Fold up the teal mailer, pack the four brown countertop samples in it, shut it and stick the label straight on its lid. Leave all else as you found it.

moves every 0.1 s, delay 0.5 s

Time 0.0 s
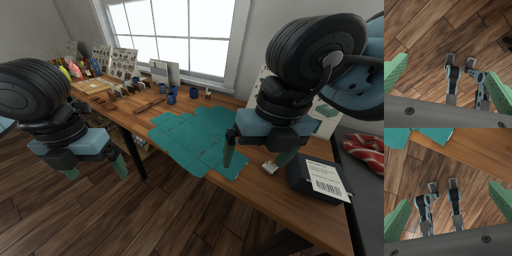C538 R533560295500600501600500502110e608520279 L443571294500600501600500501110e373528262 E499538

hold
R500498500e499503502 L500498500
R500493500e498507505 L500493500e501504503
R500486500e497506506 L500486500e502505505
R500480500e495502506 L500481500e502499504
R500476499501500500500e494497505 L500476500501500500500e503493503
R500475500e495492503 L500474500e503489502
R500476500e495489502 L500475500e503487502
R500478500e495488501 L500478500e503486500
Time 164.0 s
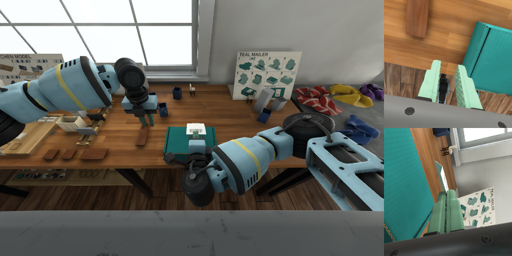C550 R502598326499526597500403526000e572567301 L455600338500600500600500500022e393546291 E500550

R502522501 L516508519500501500500
R501515500500501500500 L508503508
R499511498 L509504503
R499510497 L519507504
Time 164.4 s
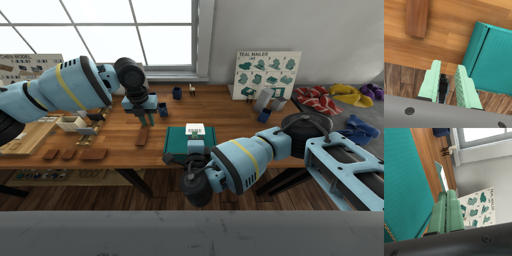C550 R502599326499526597500403526000e573569300 L456600340500600500600500501022e396546293 E500550

R500511497 L532510504
R501512496e497504498 L542511502e534503511
R500512496 L545512500e538503510
R499511495 L545513499e539505508
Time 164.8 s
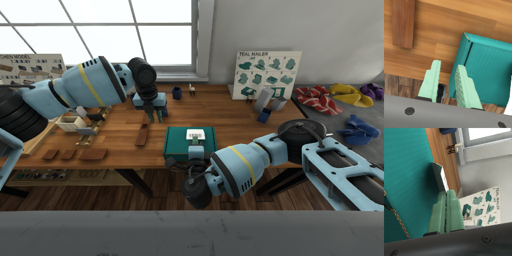C550 R502607326500526597500403526000e572573299 L462603346500600500600500500022e403548297 E500550

R500511495 L545516499
R500509497 L544517500
R500505499 L540516499
R500502499 L534516498
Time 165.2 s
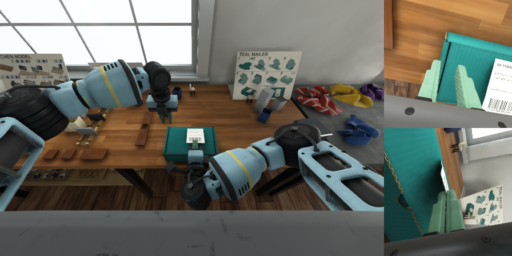C550 R502613325500526597500403526000e571575298 L477608348500600500600500500022e417550301 E500550

L519513499
L505511499
L499508500
L500505500
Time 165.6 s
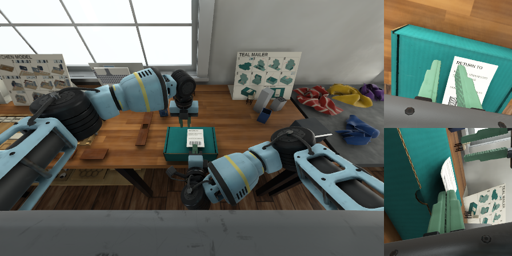C550 R502617324500526597500403526000e570578297 L497615347500600500600500500022e435554303 E500550

L500503500
hold
hold
hold
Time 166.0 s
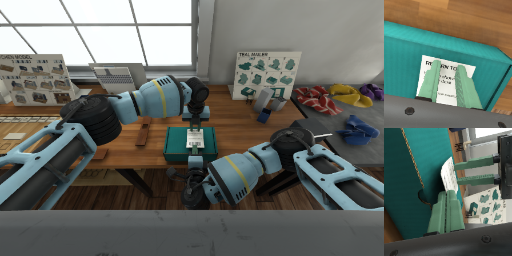C550 R502617324500526597500403526000e570578297 L504620347500600500600500500022e440557303 E500550

hold
L500502500
hold
hold
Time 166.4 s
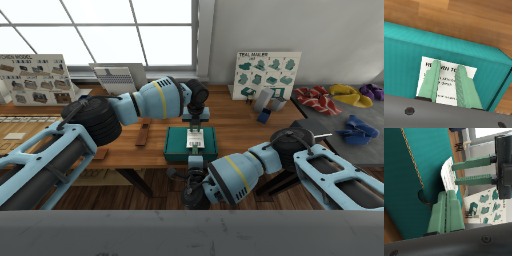C550 R502617324500526597500403526000e570578297 L504621347500600500600500500022e440557303 E500550

hold
R500498500
R500496500500500500513
hold
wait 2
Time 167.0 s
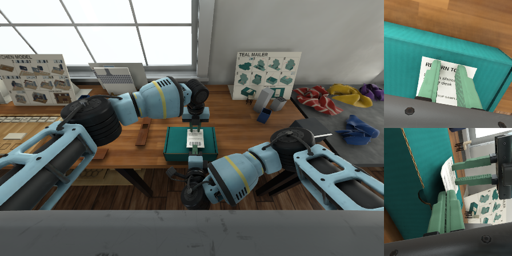C550 R502617324500526597500403526000e570578297 L504621347500600500600500500022e440557303 E500550

R500499499
R500498491
R500497482500500500487
R500500476e503526487
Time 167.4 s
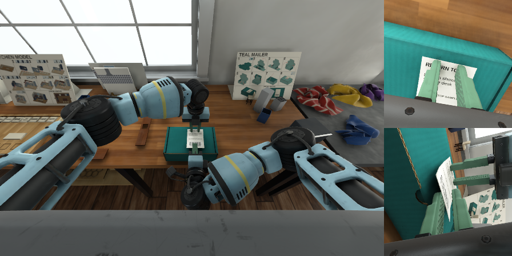C550 R502616324500526597500403526013e570578297 L504621347500600500600500500022e440557303 E500550

R500504475e511546473
R501513483e512543471
R501520494501500500500e508529477
R500520505e508519483
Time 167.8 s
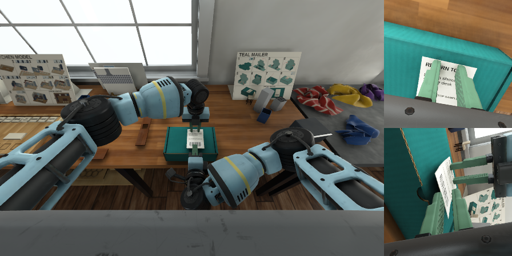C550 R502615319500526597500403526012e569579297 L504621347500600500600500500022e440557303 E500550

R500515511e508513488
R500508508e505507493
R501503503
hold
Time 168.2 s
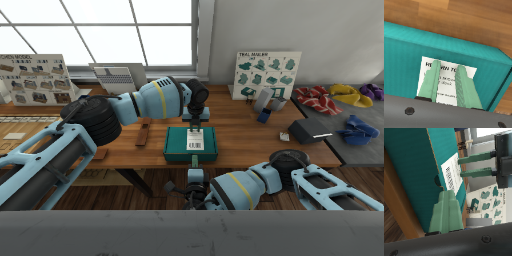C550 R502620312500526597500403526000e574595286 L504620347500600500600500500022e440557303 E500550

hold
hold
L500502496500500501500
L500503490
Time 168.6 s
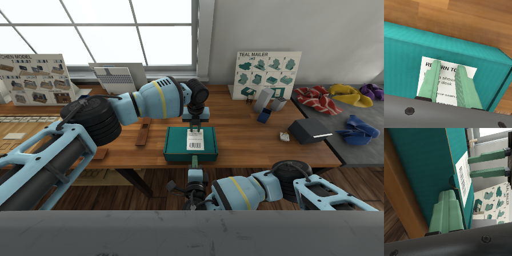C550 R502624315500526597500403526000e576599282 L504620347500600500600500500022e440557303 E500550

L500503485
L499503482499500500500
L500503479
L500503478
L500503477
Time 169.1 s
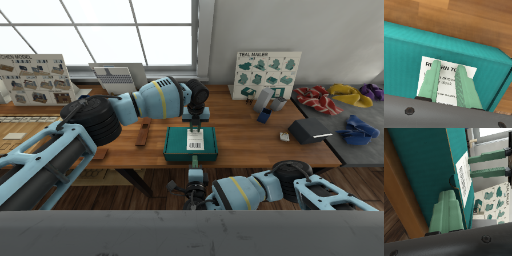C550 R502625315500526597500403526000e576599282 L504620345500600501600500500022e439557303 E500550

L499503478
L499503479
L500503479
L500502481
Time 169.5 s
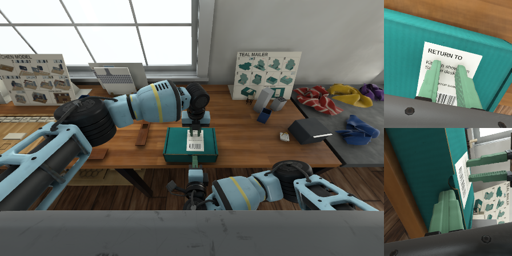C550 R502625315500526597500403526000e576599282 L504621337500600501600500500022e434558303 E500550

L500502483
L500502490
R500500501
hold
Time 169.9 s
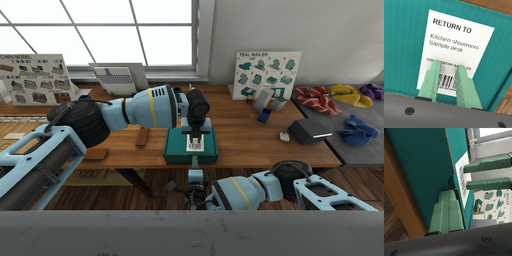C550 R502625315500526597500403526000e576599282 L504621329500600501600500500022e430559302 E500550

L500502500
hold
hold
R504491488495500500540e507507492 L497483500
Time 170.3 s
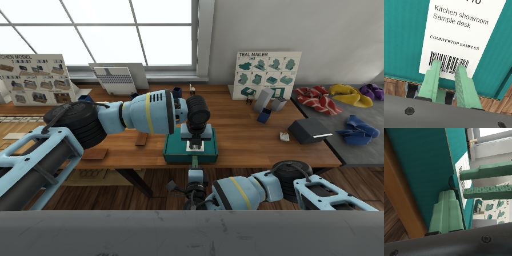C550 R502625315500526597500403526000e576599282 L504621324500600500600500500022e429560302 E500550

R509481478489500500500e513514484 L493465500499500500528
R515474483484500500500e518512482 L480464501
R522472494481500500500e520502491 L466476500
R529476503483500500500 L457484501
R534483507486500500500 L456489501
R537486508488500500500 L456489501
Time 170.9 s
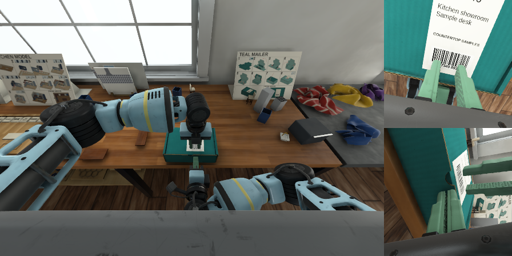C550 R504620310500534594500406534016e579602279 L502614323500600500600500500026e427556302 E500550

R539487508489500500500e538477499 L456490500
R539487509489500500500e540473498 L455490500
R538488510489501500500e537474494 L455490500
R538488510489501499500 L455490500
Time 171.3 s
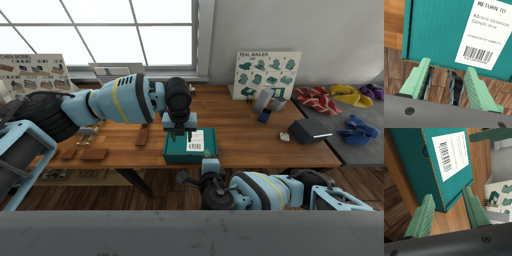C550 R519609310499559581500419559040e590600276 L483605323500600500600500500050e411552299 E500550

R539487509489500500500 L459491500e470491481
R538487506489500500500 L476495500
R536487505490500500500 L492498500
R522492504494500500500
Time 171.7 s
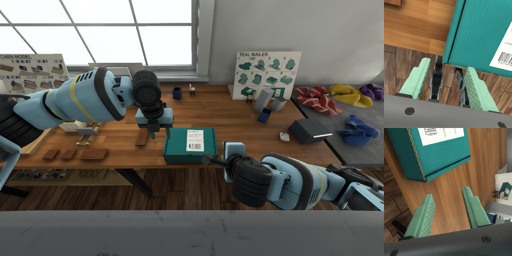C550 R534604314500570571500429570040e607589275 L465601323500600500600500500050e394550292 E500550

R508498502
R500500501499500500500
hold
R500500500
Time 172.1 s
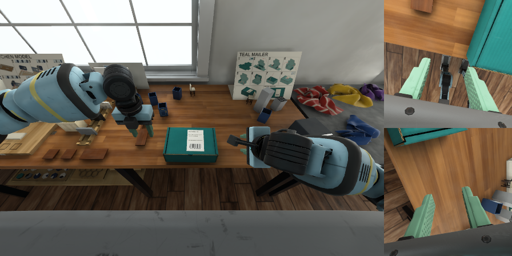C550 R550598317500581559500441581040e622578269 L454598323500600500600500500050e385547286 E500550

hold
hold
hold
hold
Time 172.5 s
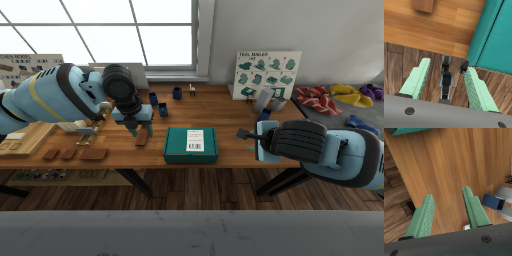C550 R552597317500582557500443582040e624576268 L454598323500600500600500500050e386547286 E500550

hold
hold
hold
hold
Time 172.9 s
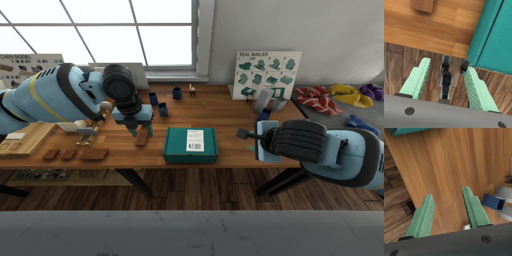C550 R552597317500582557500443582040e624576268 L454598323500600500600500500050e386547286 E500550

hold
hold
hold
hold
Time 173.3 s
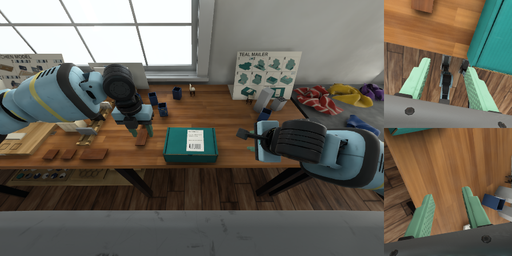C550 R552597317500582557500443582040e624576268 L454598323500600500600500500050e386547286 E500550

done
